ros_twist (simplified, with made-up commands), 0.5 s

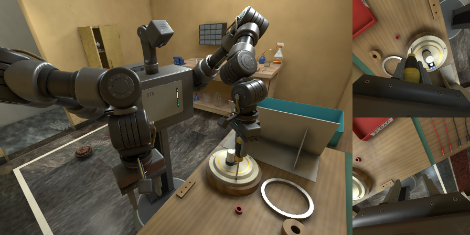R 490 -271 248, 0 0 -100, 0 -100 0, 56. L 511 78 236, 0 0 -100, -91 42 0, 29. Base. Camera 787 -345 634, -75 46 -48, 56 83 -7

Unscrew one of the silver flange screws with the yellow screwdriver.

right_twist: {linear: {x: 0.000, y: 0.000, z: 0.000}, angular: {x: 0.00, y: 0.00, z: 0.00}}
right_gripper: {position: 0.056}
left_twist: {linear: {x: 0.001, y: -0.001, z: -0.022}, angular: {x: 0.00, y: 0.00, z: -0.36}}
left_gripper: {position: 0.000}
cmd_vel: {linear: {x: 0.000, y: 0.000}, angular: {z: 0.000}}
